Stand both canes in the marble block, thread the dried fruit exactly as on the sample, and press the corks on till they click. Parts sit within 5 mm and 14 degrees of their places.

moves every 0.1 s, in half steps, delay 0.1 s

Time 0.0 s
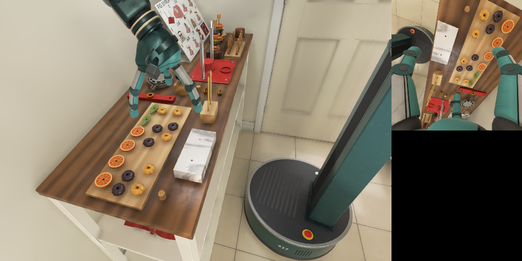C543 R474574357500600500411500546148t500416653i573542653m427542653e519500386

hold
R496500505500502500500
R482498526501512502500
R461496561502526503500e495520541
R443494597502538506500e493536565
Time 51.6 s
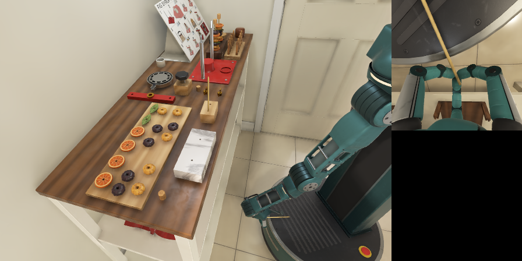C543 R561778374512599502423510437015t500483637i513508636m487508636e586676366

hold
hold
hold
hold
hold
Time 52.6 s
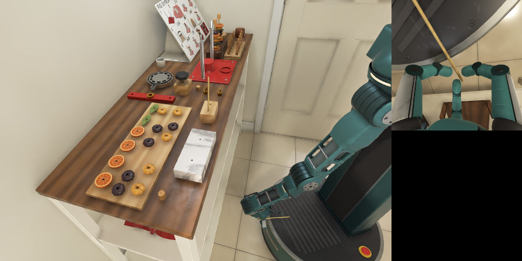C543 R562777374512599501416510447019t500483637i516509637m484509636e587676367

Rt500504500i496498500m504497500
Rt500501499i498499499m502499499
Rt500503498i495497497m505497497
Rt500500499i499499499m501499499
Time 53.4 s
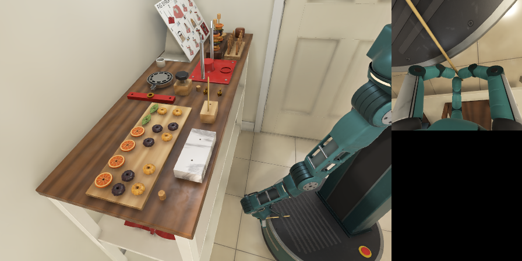C543 R562777374512599501416510447009t500487636i511506636m489506636e587676367

hold
hold
hold
hold
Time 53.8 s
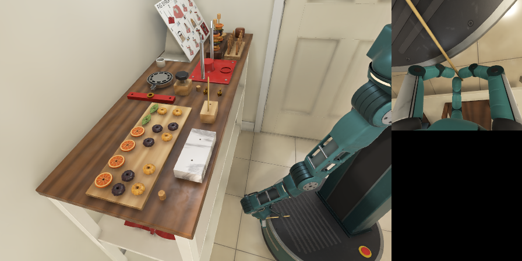C543 R562777374512599501416510447010t500486636i511506636m489507636e587676367

Rt500501500i499500500m501500500
Rt500505500i496498500m504498500
hold
Rt500505500i496498500m504498500
Rt500505500i500500499m505497500
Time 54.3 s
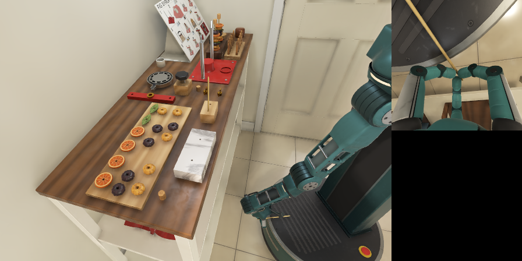C543 R562777374512599501416510447005t500490637i510506637m490506637e587676367

Rt500506499i500500499m505497499
Rt500502498i497498498m502499498
Rt500502497i494496497m504498496
Rt500502496i493496496m504498495
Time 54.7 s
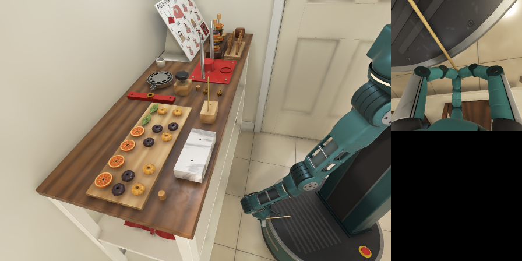C543 R562777374512599501416510447003t500492637i511506637m492504638e587676367

hold
hold
R500496500
R500492500
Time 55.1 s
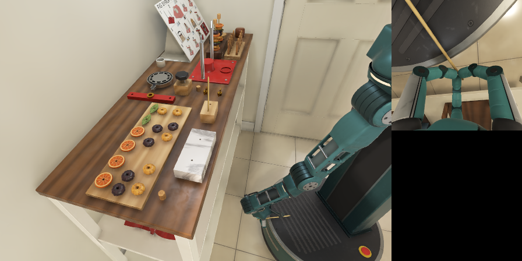C543 R562777374512599501416510447003t500492637i511506637m492504637e588676367

R500490500
R500488500
R500484500
R500482500
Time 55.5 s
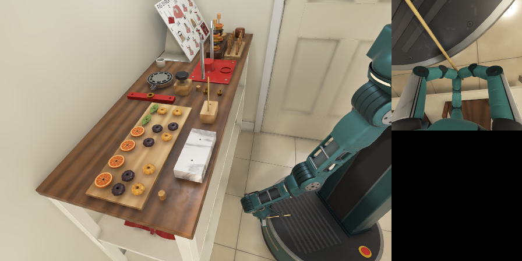C543 R562775374512599501416510447003t500492637i511506637m492504637e591677368

R500482500500502500500
R503482500
R500482500
R500484500
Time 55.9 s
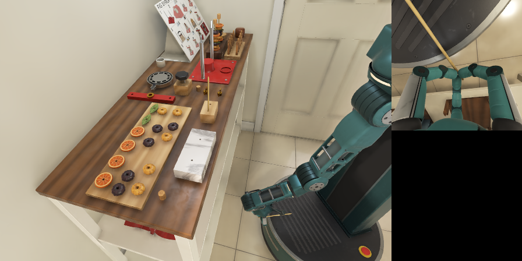C543 R562771374512599501416510448003t500492637i511506637m492504637e595678368

R500490500
R500492500
hold
hold
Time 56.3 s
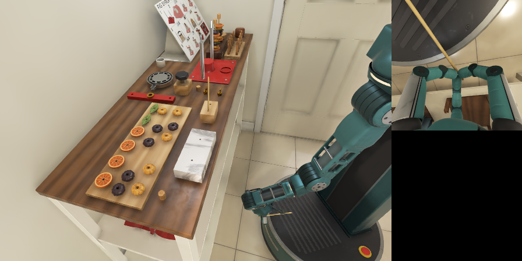C543 R562768374512599501415510448003t500492637i511506637m492504637e596679368

hold
R500498500
R500494500e497492500
R500486500e497482500
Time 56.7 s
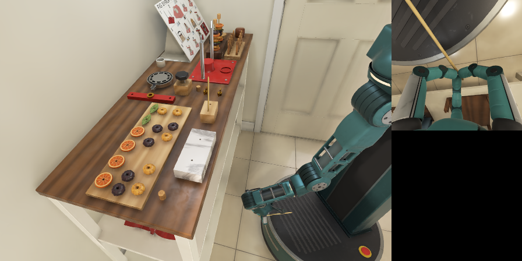C543 R562768374512599501416511448003t500492637i511506637m492504637e596678368

R500478500e497474500
R500470500e497470500
R500464500e497462500
R500456500e500458500
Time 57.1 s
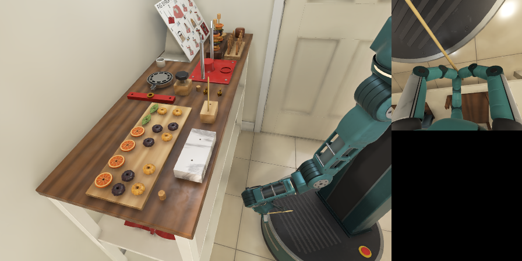C543 R562762374512599501416511448003t500492637i511506637m492504637e596672368

R500450500e503458500
R500444500e507460500
R500452500e503460500
R500460500e499458498
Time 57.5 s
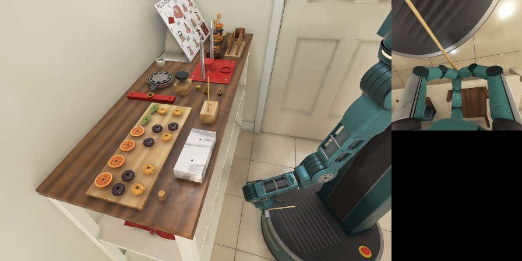C543 R562750374512599501416510447003t500492637i511506637m492504637e597663368

R500458500e500458500
R500458500e500458500
R501460502e499458498
R500458500e500458500
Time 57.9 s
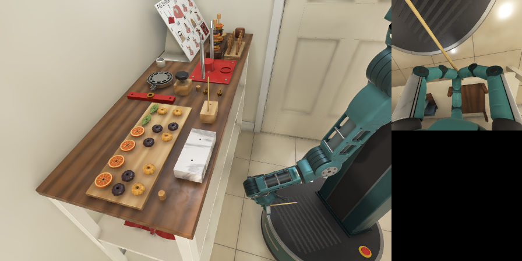C543 R562741374512599501416510448003t500492637i511506637m492504637e597653368

R500458500e497458500
R500458500e499458498
R500460500e497458500
R500458500e500458500
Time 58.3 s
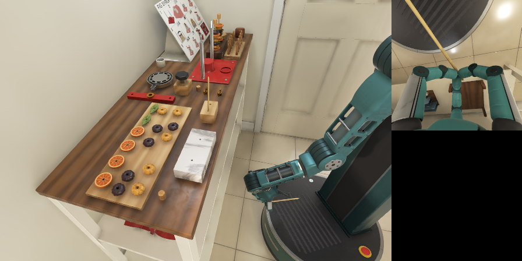C543 R562732374512599501416511448003t500492637i511506637m492504637e597644368

R500458500e500458500
R500456500e500458500
R500458500e500458500
R500460500e497458500
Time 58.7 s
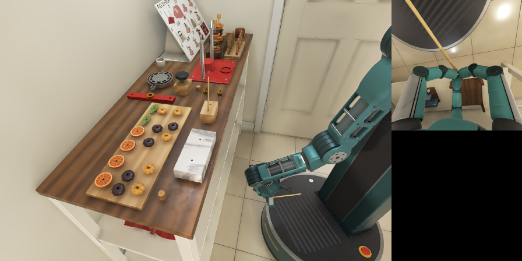C543 R561723374512599501416510448003t500492637i511506637m492504637e597635368

R500458500e500458500
R500456500e500458500
R502458499e500458500
R500460500e499458498
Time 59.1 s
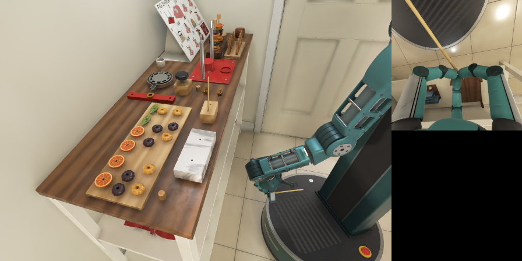C543 R562714374512599501416510448003t500492637i511506637m492504637e597626368

R500458500e500458500
R500458500e500458500
R501460502e497458500
R500458500e497458500
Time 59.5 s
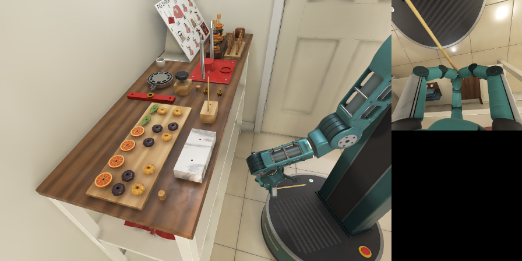C543 R562705374512599501416511448003t500492637i511506637m492504637e597617368

R500458500e500458500
R500456500e500458500
R500458500e500458500
R500458500e499458498
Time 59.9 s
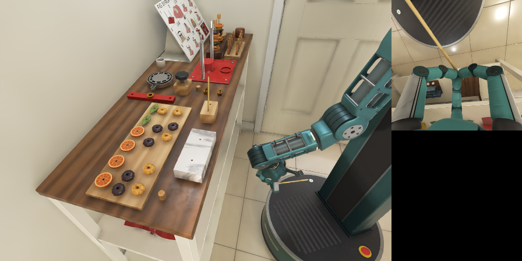C543 R562696374512599501416510448003t500492637i511506637m492504637e597608368

R500460500e497458500
R500464500e494456499
R500470500e492458499
R500478500e494470499
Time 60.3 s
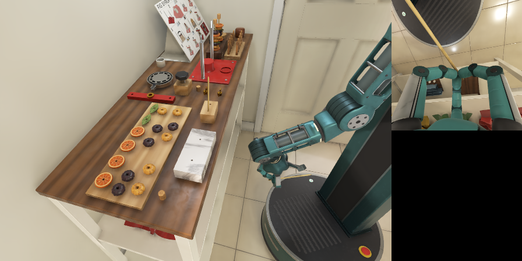C543 R562688374512599501416510448003t500492637i511506637m492504637e596598368

R500486500e497484500
hold
hold
hold
hold
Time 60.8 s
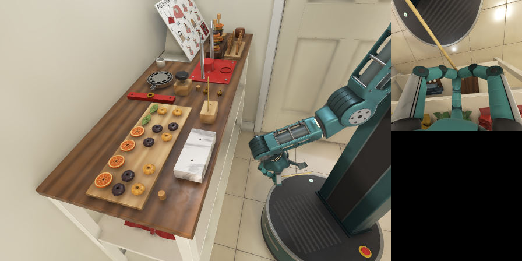C543 R562686374512599501416511448003t500492637i511506637m492504637e596596368

R498498497500506500500
R492496493501512502500
R487494490501520502500
R485494486501528502500
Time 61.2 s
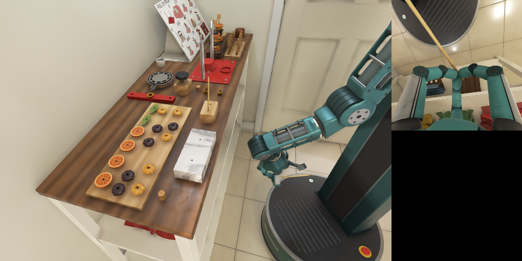C543 R560686373511599500411510455003t500492637i511506637m492504637e594596368

R481494484502534503500
R480492483501538504500
R480492483501538504500
R480492483501538504500
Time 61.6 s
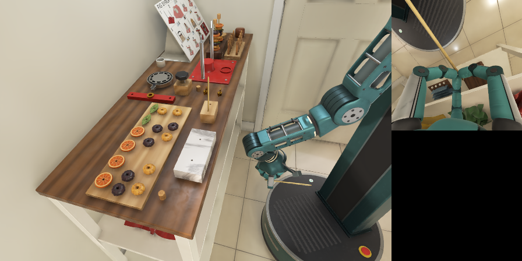C543 R556684369508600499402508481003t500492637i511506637m492504637e591595368

R480492483502538503500
R478494481502538503500
R478494481501538504500
R478492481501538504500
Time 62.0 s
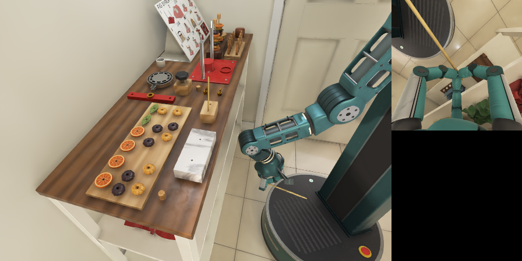C543 R551683365505600499401505510003t500492637i511506637m492504637e588594369

R481490482501538502500
R483488480501538502500
R484486482500538503500
R488484484500538503500
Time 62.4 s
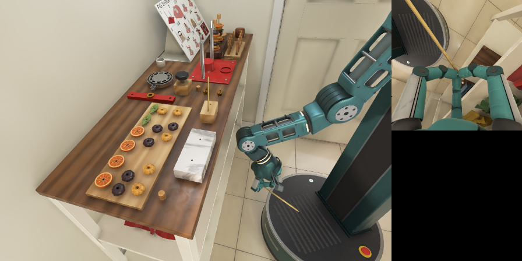C543 R547680361503600499407503537003t500492637i511506637m492504637e588594369

R491482484501538502500
R492480483502538503500
R496478485502538503500
R499476486500538503500
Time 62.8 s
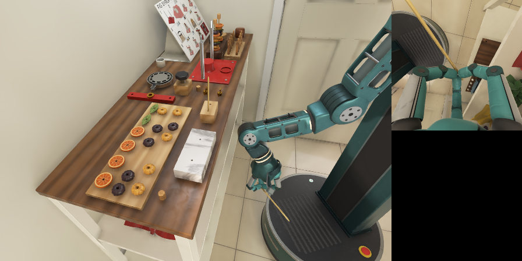C543 R545676358501600500422501562003t500492637i511506637m492504637e592595369

R499472486498538501500
R499470486500538500500
R502470486500538500500
R502470486500538500500
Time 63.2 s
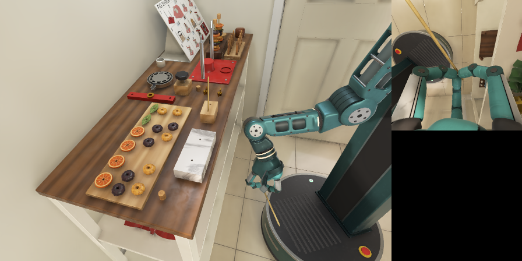C543 R545670355500600500443501582003t500492637i511506637m492504637e599597369

R501470484500538500500
R501470484500538500500
R502466483500538500500
R501462482500538500500
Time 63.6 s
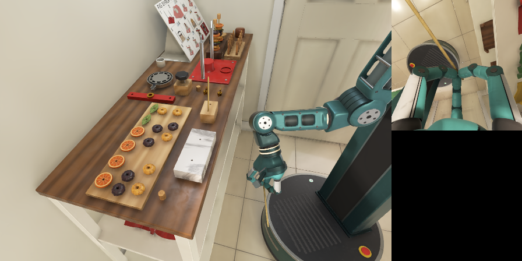C543 R545663351501600500468500595003t500492637i511506637m492504637e605598369

R500458483500538500500
R500456483500538500500
R499454486500538500500
R498454487500538500500
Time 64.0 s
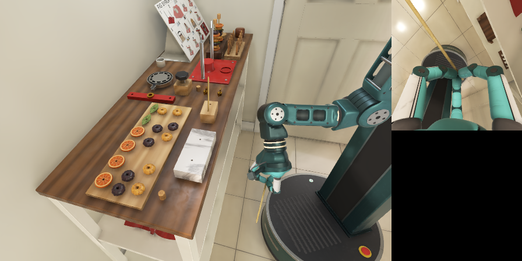C543 R545653347500600500497500600003t500492637i511506637m492504637e610598369

R494454489498538501500
R494452492500538500500
R494450495500538500500
R492446496500538500500
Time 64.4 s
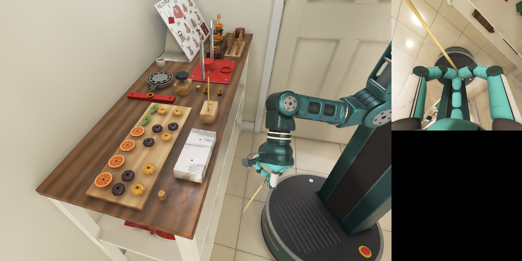C543 R544643346500600500525500597003t500492637i511506637m492504637e612599369

R488432497500538500500
R483416498500538500500
R479406498500536500500
R471406501500534500500
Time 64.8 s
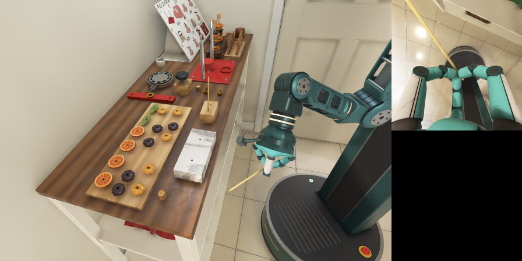C543 R540625345499600499551501586003t500492637i511506637m492504637e608598368

R451418511500532500500
R431434524500530497500
R417458532500524497500
R410478537500516500500
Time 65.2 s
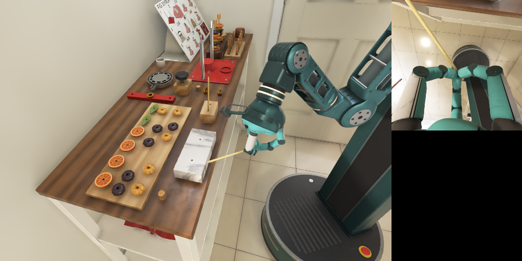C543 R527611350500600499568500573003t500492637i511506637m492504637e590594367

R413488537501510502500
R422490536501508502500
R442492526
R464494515501504502500
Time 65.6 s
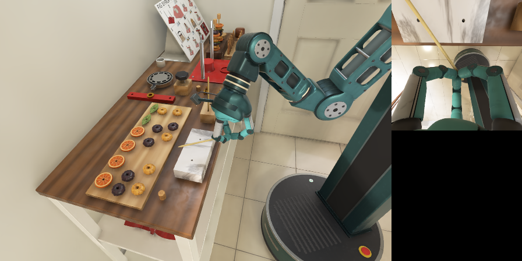C543 R510609357500600499573500568003t500492637i511506637m492504637e577589370

R483498508
hold
hold
hold
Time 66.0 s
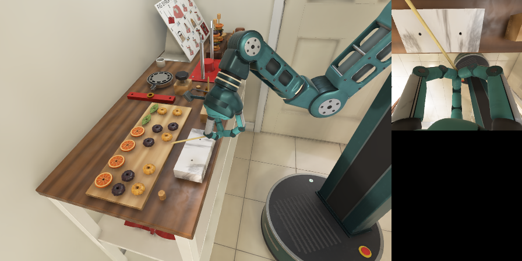C543 R508609358500600500574500568003t500492637i511506637m492504637e576588370

R499500498
R497500500
hold
hold
hold
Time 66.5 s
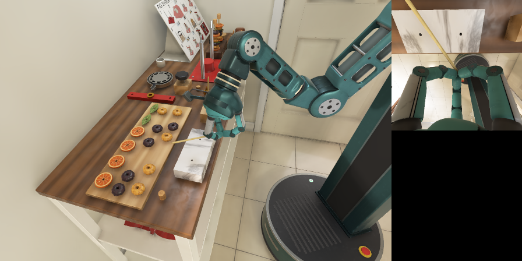C543 R508609358500600500574500568003t500492637i511506637m492504637e576588370

R498514501
R498530501
R501538502
R501538502
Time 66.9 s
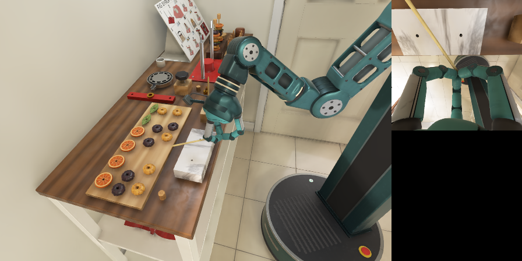C543 R508614359500600500574500568003t500492637i511506637m492504637e578589370

R501532502
R500520500
R500510500
R500504500
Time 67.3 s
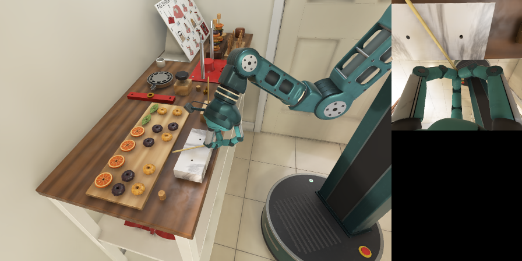C543 R508619359500600500574500568003t500492637i511506637m492504637e580591370

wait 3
Rt500502498i495497497m503498497
R500498500t500495499i500500498m497502498
Rt500488500i506504499m491505499
R500496500t500486501i509505500m489506500
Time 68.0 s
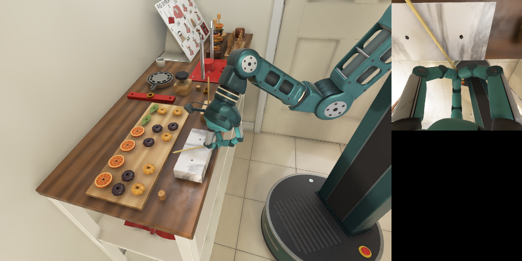C543 R508619359500600500574500568005t500490636i511506636m491505636e580591370

Rt500490500m490506501
R500498500t500496500m495503501
R500498500
R500496500
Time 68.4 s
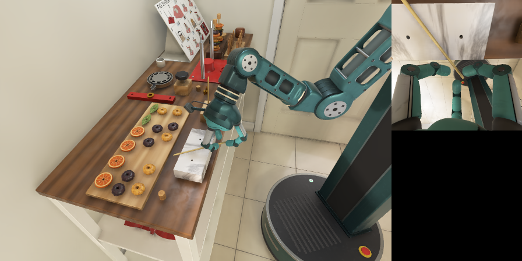C543 R508618359500600500574500568028t500478636i519511636m481511636e580590370

R500490500500498500500
R500482500500496500500
R497480500500490500500
R492480499500484500500
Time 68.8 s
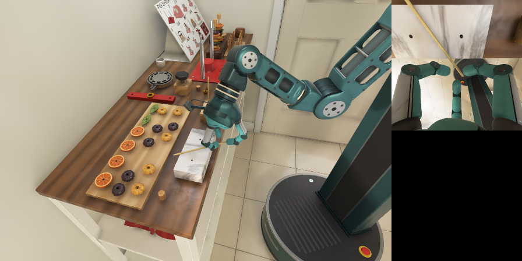C543 R508615359499600500572500569028t500478637i519511636m481511637e578590370

R483484498500480500500
R478490497499478498500
R476496495499478498500
R479498496500476500500
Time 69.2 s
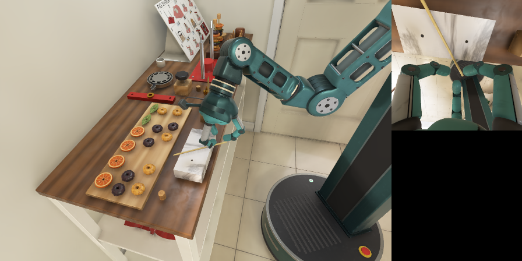C543 R504612358500600500561500579028t500478637i520511636m481511637e572586371

R482500496500476500500
R480500497500476500500
R480500497500474500500
R480500497498476501500
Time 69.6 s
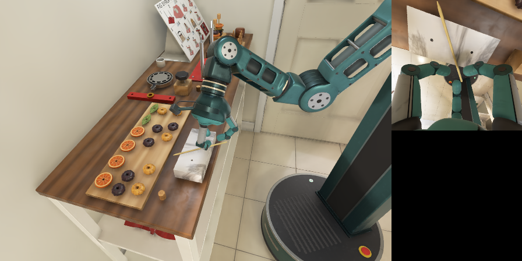C543 R500612358500600500545500589028t500478637i520511636m481511637e566583371

R480500497498476501500
R482500496500476500500
R480498497500476500500
R480500497500476500500
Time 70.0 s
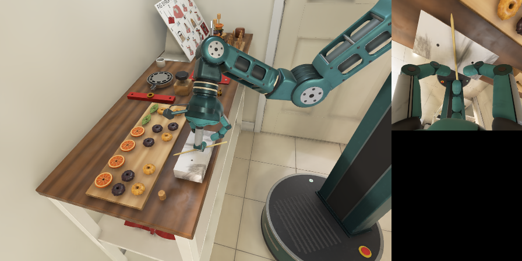C543 R496613357500600499528500596028t500478637i520511636m481511637e561578372

R480500497500476500500
R481500494500474500500
R482500496500474500500
R482500496500476500500
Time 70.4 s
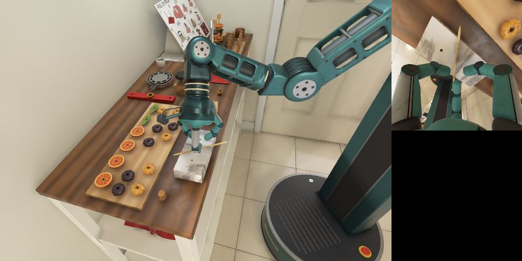C543 R491613356500600499509500600028t500478637i520511636m481511637e555573372

R480500497500476500500
R480500497500476500500
R480500497500476500500
R482498496500478500500
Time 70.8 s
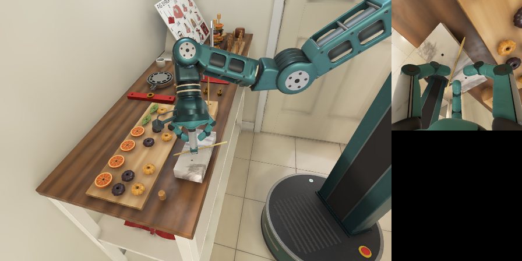C543 R487613356501600500491501600028t500478637i520511636m481511637e549566371

R486498498500482500500
R492500499501488502500
R494500499501494502500
R497500500500498500500
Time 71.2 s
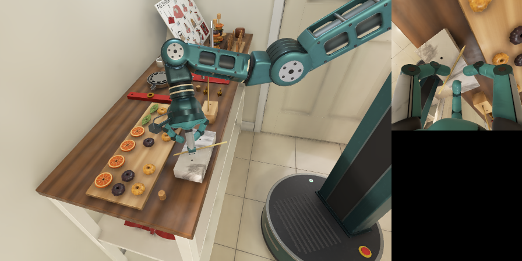C543 R484613355500600500479500598028t500478637i520511636m481511637e546562371

hold
hold
hold
R504510499500496500500
